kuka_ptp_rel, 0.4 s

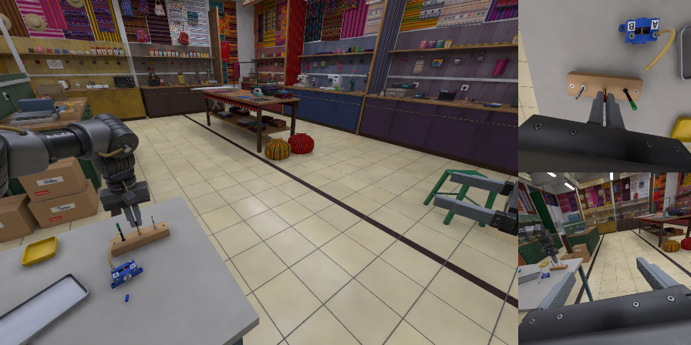R joints 3 69 37 129 -48 9 -88, 480 -381 288, 78 63 -7, 63 -77 5, 110. L joints 113 27 -126 62 -78 30 148, 637 366 80, 0 0 -100, -44 90 0, 6. Torso joints 634. Base. Camera 142 -1 500, 89 -1 -46, -1 -100 0

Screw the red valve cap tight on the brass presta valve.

L: PTP_REL {A1 3.24, A2 -1.28, A3 -8.43, A4 3.41, A5 7.67, A6 4.88, A7 -46.56}
L: GRIP(0.1)
